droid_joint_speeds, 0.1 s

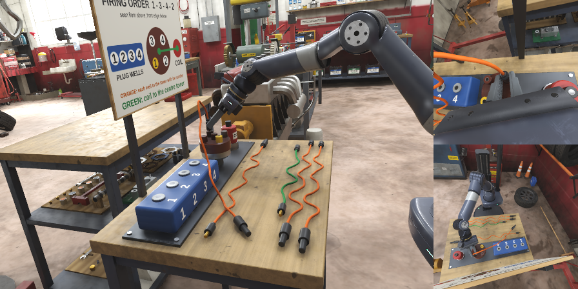R joints 31 50 51 35 46 -52, 717 -286 941, 70 6 -71, 8 -100 -2, 17. Torso joints 378. Camera 488 740 1221, 20 -93 -32, -98 -17 -10

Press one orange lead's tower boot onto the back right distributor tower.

[-0.02, 0.08, -0.06, -0.11, 0.03, 0.08, 1.00, -0.001]
